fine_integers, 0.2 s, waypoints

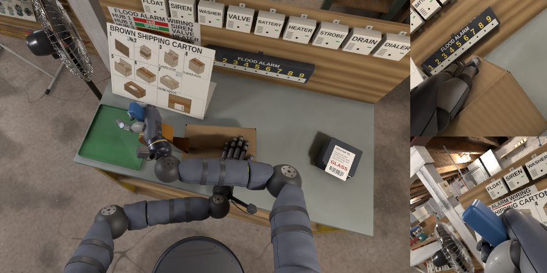R 609 120 326, 54 81 -23, 84 -48 25, 12, tips 15 8 124, 19 31 83, 6 40 66, -9 34 64, -16 23 84. L 480 -211 50, 38 -20 -90, -82 38 -43, 31, tips 57 -103 74, 26 -143 97, 4 -153 101, -18 -145 97, -40 -123 85. Base. Camera 233 -74 992, 37 -3 -93, -11 -99 -1
60917,12019,32553,-17564,-12704,-16063,1241,1498,815,12438,1851,3119,8280,596,3993,6623,-932,3392,6361,-1556,2324,8398,48008,-21085,4985,-15341,24228,-5639,3052,5740,-10281,7404,2623,-14317,9669,393,-15350,10139,-1792,-14493,9709,-3980,-12283,8549,0,0,0

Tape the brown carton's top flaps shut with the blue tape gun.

60807,11447,31811,-17602,-12689,-15981,1286,1500,837,12440,1849,3113,8311,618,4215,6181,-1004,3606,6014,-1358,2311,8309,47937,-21024,4443,-15388,24343,-5345,2813,5293,-10337,7605,2627,-14109,9982,497,-15048,10543,-1741,-14274,9961,-3972,-12176,8538,3,0,5
